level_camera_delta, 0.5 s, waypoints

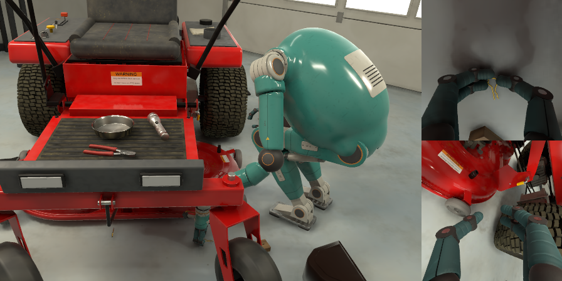R 259 801 1783, -81 56 18, -41 -75 52, 30, tips 0 -24 145, 12 23 147, -12 22 146. L 15 1087 1196, 0 100 0, 29 0 96, 7, tips 0 15 129, 12 -4 129, -12 -13 131. Base. Camera 1086, 2 46 89, 100 -5 0

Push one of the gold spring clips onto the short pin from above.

R500500500500500500499t500500500i500500500m500500500 L500486500500500500493t500497498i500500500m500504498
